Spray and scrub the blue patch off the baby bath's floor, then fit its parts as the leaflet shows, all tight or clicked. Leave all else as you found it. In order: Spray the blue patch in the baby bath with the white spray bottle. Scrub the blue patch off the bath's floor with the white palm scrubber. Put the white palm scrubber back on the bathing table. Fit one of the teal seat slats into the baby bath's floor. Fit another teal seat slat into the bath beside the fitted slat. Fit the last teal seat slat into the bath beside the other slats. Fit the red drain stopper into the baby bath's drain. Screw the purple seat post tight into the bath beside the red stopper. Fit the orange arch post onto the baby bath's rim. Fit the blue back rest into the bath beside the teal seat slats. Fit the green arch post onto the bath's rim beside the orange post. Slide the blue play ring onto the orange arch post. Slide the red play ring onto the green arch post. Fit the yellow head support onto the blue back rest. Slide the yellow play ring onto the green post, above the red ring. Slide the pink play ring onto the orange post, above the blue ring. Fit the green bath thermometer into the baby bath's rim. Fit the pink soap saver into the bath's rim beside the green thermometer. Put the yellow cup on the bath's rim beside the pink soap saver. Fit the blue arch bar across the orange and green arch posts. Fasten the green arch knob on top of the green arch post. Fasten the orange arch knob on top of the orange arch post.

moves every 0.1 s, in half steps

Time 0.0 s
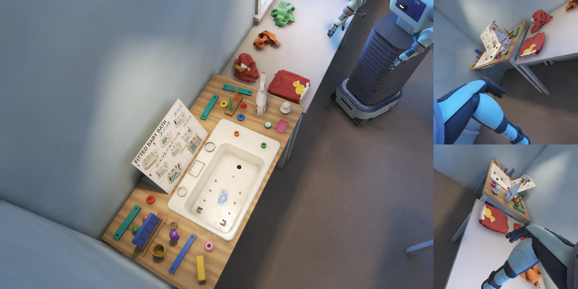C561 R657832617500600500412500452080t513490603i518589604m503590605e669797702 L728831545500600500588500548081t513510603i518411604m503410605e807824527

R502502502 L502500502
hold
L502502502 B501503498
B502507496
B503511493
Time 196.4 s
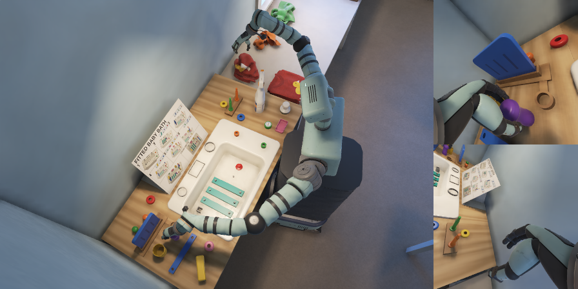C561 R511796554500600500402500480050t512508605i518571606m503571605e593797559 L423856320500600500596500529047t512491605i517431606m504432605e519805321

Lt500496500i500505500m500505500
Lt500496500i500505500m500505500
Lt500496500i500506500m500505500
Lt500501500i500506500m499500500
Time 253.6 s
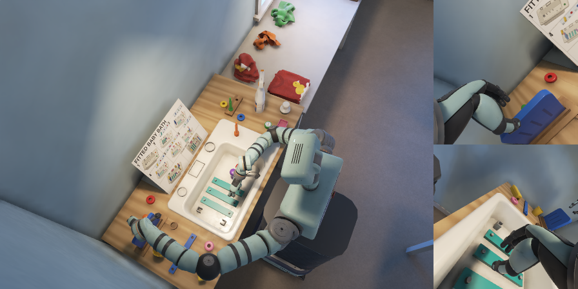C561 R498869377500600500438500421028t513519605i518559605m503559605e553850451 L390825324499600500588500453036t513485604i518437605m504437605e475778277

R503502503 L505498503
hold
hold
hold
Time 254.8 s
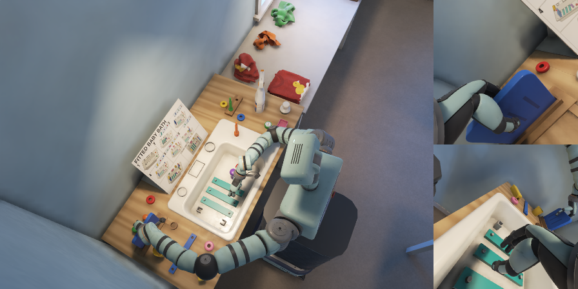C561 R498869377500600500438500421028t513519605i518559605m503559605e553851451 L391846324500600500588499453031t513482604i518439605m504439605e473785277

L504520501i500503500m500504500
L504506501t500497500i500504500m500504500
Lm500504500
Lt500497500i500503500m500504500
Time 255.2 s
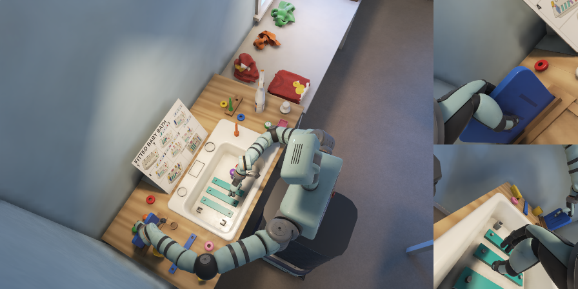C561 R498869377500600500438500421028t513519605i518559605m503559605e553851451 L391848324500600500588500453023t513479604i518443605m504444605e473786278

Lt500497500i500503500m500504500
Li500503500m500504500
Lt499497500i500503500m500504500
Lt499497500i500503500m500504500
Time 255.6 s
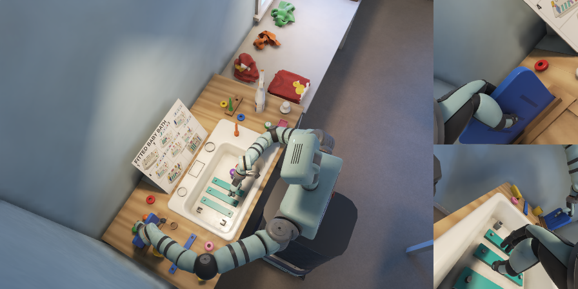C561 R498869377500600500438500421028t513519605i518559605m503559605e553851451 L391848324500600500588500453016t513476604i518447605m504448605e473786278

Lt500497500i500503500m500504500
Lt500501500i500503500m500499500
Li500504500
hold
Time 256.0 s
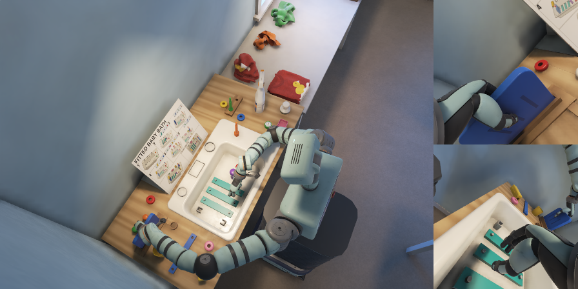C561 R498869377500600500438500421028t513519605i518559605m503559605e553851451 L391848324500600500588500453016t513477604i518450605m504448605e473786278

Lt500499500i500499500m500501500
Lt500494499i500501499m500502499
L502502500t501489498i500503499m500504499
Lt501489497i500506498
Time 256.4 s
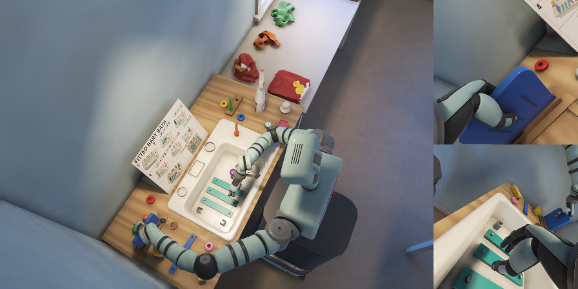C561 R498869377500600500438500421028t513519605i518559605m503559605e553851451 L391848324500600500588500453013t513474604i518449605m504449605e473786278

hold
Li499507498m500505499
hold
L504498501
L504482501
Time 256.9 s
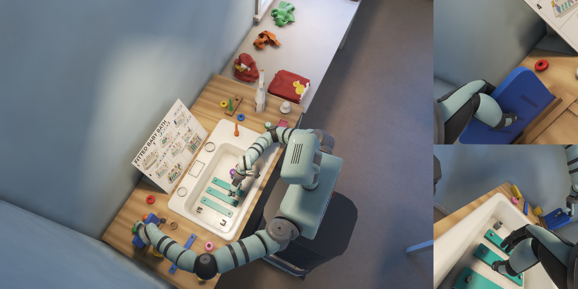C561 R498869377500600500438500421028t513519605i518559605m503559605e553851451 L391848324500600500588500453012t513474604i517450605m504450605e473786278

L504464501
L504456501
L506454501500502500500
L513452505500506500500
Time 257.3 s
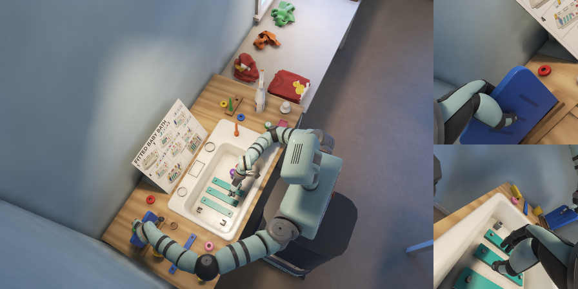C561 R498869377500600500438500421028t513519605i518559605m503559605e553851451 L391838324500600500588500452012t513475604i517450605m504450606e474783277

L523452509500510500500
L541468517500520500500
L562482526502530502500
L572490528500534500500
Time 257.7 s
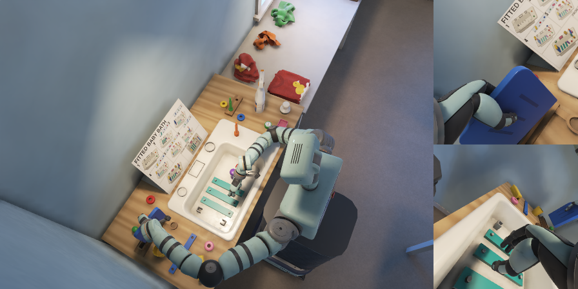C561 R498869377500600500438500421028t513519605i518559605m503559605e553851451 L401832328499600500578501437012t513474604i517450605m504450606e478780271

L571494530500534500500e514490481
L571496530500534500500
L571496530500534498500
L571498530500536498500
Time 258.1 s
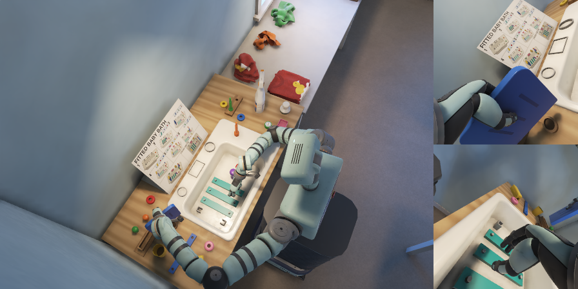C561 R498869377500600500438500421028t513519605i518559605m503559605e553850451 L416831335499600500559501419012t513474604i517450605m504450606e482779266

L571498530500536498500
L571500530500534500500
L571502530500534500500
L569504529500536498500
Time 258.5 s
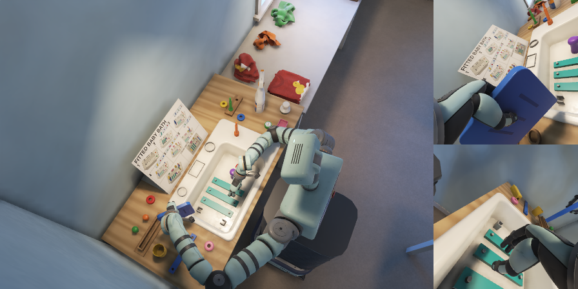C561 R498869377500600500438500421028t513519605i518559605m503559605e553850451 L431831341499600500536501407012t513474604i517450605m504450606e484779263

L567510529500536498500
L564518526500534498500
L562524526500534500500t499491498i500506498m500504498
L560530525500536500500
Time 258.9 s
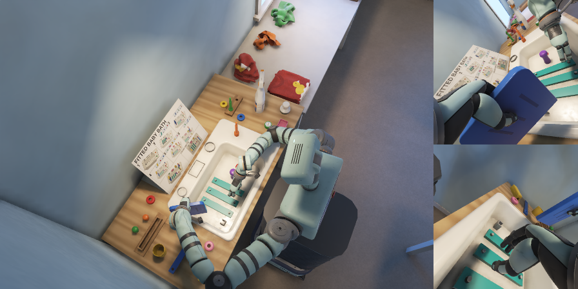C561 R498869377500600500438500421028t513519605i518559605m503559605e553850451 L445835347499600500509500400012t513475604i517450605m504450605e484780262

L557538522500536498500
L551544521500534498500e484508517
L549548521500534500500
L547552520500534500500
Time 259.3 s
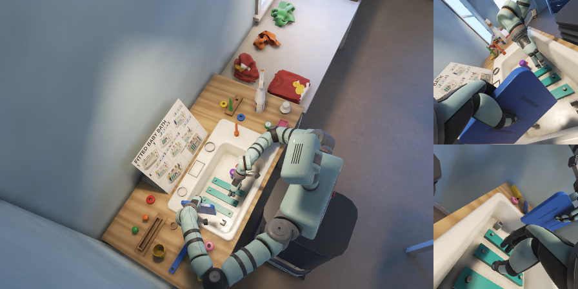C561 R498869377500600500438500421028t513519605i518559605m503559605e553850451 L456845351499600501482500402012t512475604i517450605m504450605e481782265

L547556520500534500500
L545554520500534500500
L543552517500532500500
L536542514500526500500
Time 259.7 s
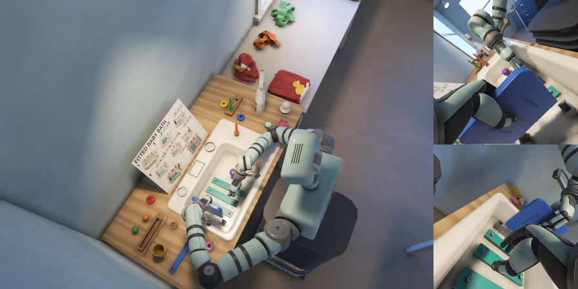C561 R498869377500600500438500421028t513519605i518559605m503559605e553850451 L465857355500600501458500409012t512475604i517451605m504450605e476788270

L528530510500520500500
L517516506t501490497
hold
L504500501
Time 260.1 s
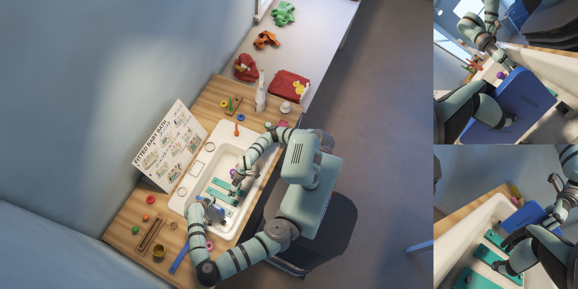C561 R498869377500600500438500421028t513519605i518559605m503559605e553850451 L467860356500600501453501412012t512475604i517450605m504450605e475791272

hold
hold
hold
hold
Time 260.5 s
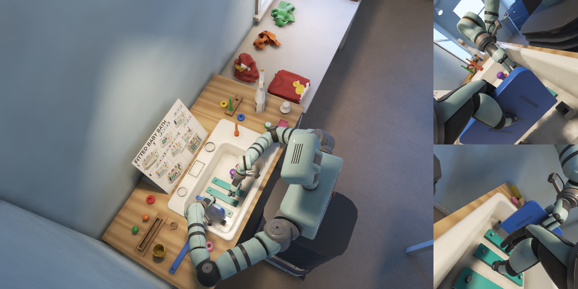C561 R498869377500600500438500421028t513519605i518559605m503559605e553850451 L467860356500600501453501412012t512475604i517450605m504450605e475791272

L502500500
hold
L502502500
hold
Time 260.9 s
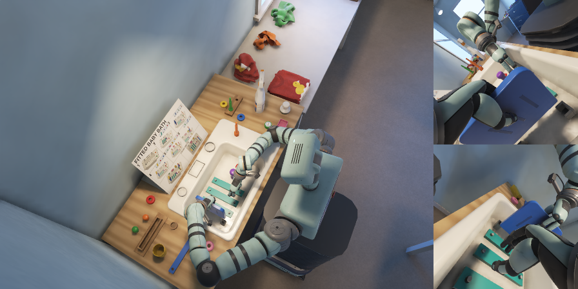C561 R498869377500600500438500421028t513519605i518559605m503559605e553850451 L467861356500600501453501412012t512475604i517450605m504450605e475791272

hold
hold
L505500505489500506500
L507500508476500509500
L507500508473500511500e485472542
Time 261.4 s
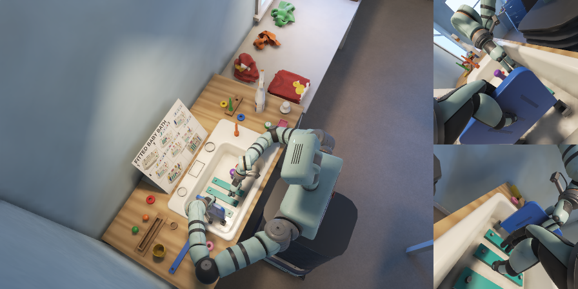C561 R498869377500600500438500421028t513519605i518559605m503559605e553850451 L467861356496600492453491412012t512475604i517450605m504450605e473789276

L505502507473498511500
L505502507473498511500
L505504505476500509500
L503510505485500505500
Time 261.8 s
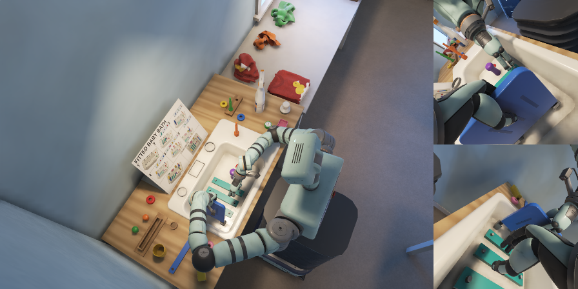C561 R498869377500600500438500421028t513519605i518559605m503559605e554850451 L468861357489595472455470416012t512475604i517450605m504450605e470785285

L503514503
L504510501500500502500
hold
L498500502
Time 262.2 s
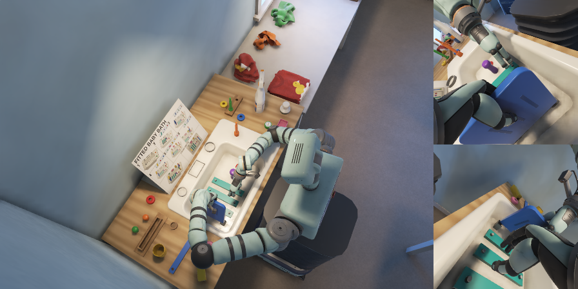C561 R498869377500600500438500421028t513519605i518559605m503559605e554850451 L468863357488595470455468416012t512475604i517450605m504450605e470785287

L493500505
L497502503
L504504501501502504500
L507508495504502509500
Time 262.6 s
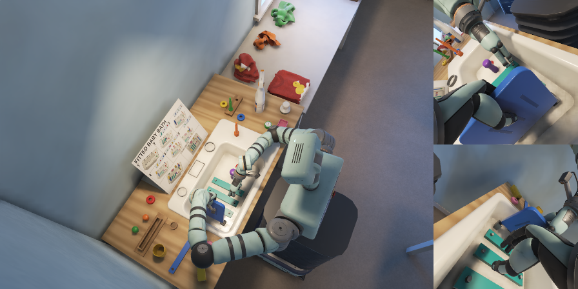C561 R498869377500600500438500421028t513519605i518559605m503559605e554850451 L467863358488595470455468416012t512475604i517450605m504450605e469785287

L510508492506502509500
L509506496505502507500
L508504502502502502500
L507502506500500498500
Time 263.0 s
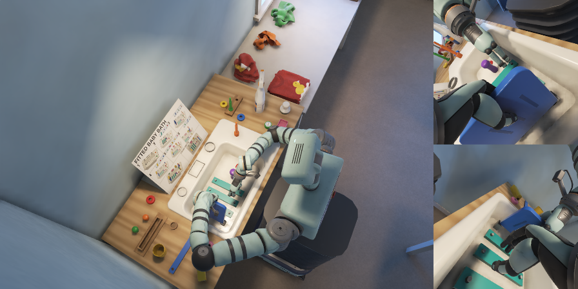C561 R498869377500600500438500421028t513519605i518559605m503559605e554850451 L468865357482595474456468416012t512474604i517450605m504450605e470786285

L507500508503500497500
L502500500509500494500
L496500489514500491500
L492502480519500490500
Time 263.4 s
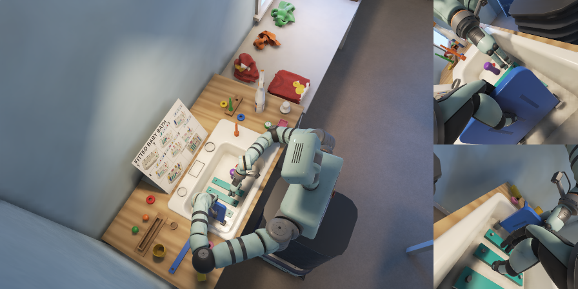C561 R498869377500600500438500421028t513519605i518559605m503559605e554850451 L468865357487597479454476414012t512474604i517450605m504450605e471787282

L492502478521500490500
L497502485514500493500
Lm500505497
hold
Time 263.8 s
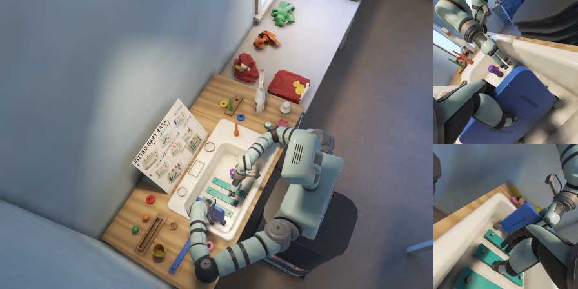C561 R498869377500600500438500421028t513519605i518559605m503559605e554850451 L467865354492599490453487412012t512475604i517450605m504450605e473790275

hold
L502500500
L501502496504500499500
L498504491507500495500
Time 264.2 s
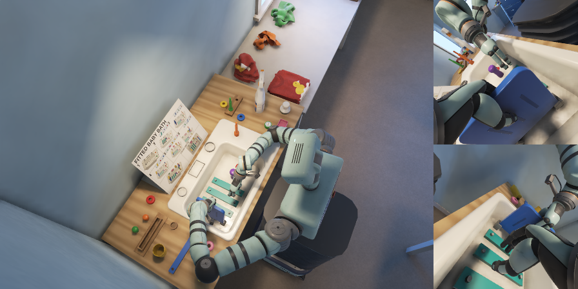C561 R498869377500600500438500421028t513519605i518559605m503559605e554850451 L467865354493599491453488412012t512475604i517450605m503450605e474790274

L498506491509500496500
L498506491509500496500
L498506491509500496500
L499508494
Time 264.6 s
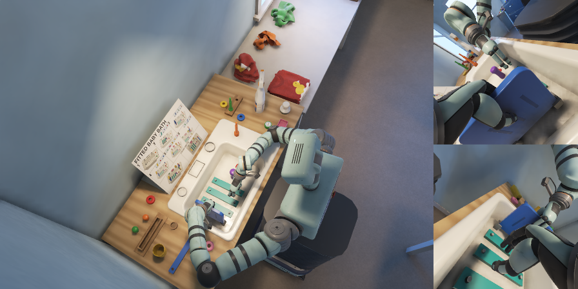C561 R498869377500600500438500421028t513519605i518559605m503559605e554850451 L466866352496600497453495412012t512475604i517450605m503450605e475793271

L500510498502500498500
L502512500
L504512501
L504510501
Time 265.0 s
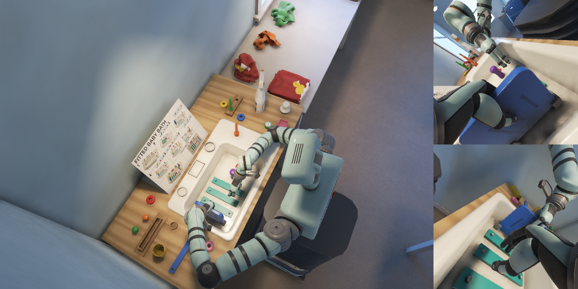C561 R498869377500600500438500421028t513519605i518559605m503559605e554850451 L465869352498600499453498412012t512475604i517450605m503450605e475794271

L502510498502500500500
L502510498
L502510498
L502506500
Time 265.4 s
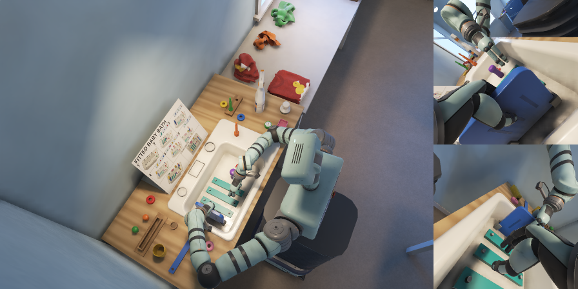C561 R498869377500600500438500421028t513519605i518559605m503559605e554850451 L465871351498600500453499412012t512475604i517450605m503450605e475796271

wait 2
Lt501492498i500504498m500503498
Lt500497499i500502499m500501499
Lt500501500i500499500m500499500
Li500499500m500499500
Lt500502500i500498500m500498500
Lt500502500i500498500m500498500
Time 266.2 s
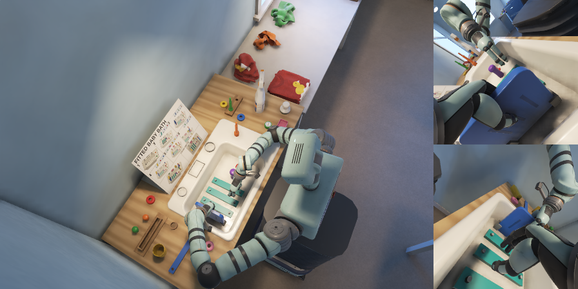C561 R498869377500600500438500421028t513519605i518559605m503559605e554850451 L465871351497600500453499412015t512476604i518449605m503448605e475796271

Lt500505500i500494500m500494500
L502496500t500506500i500492500m500492500
L502474500t500504500
L503446503e505470497
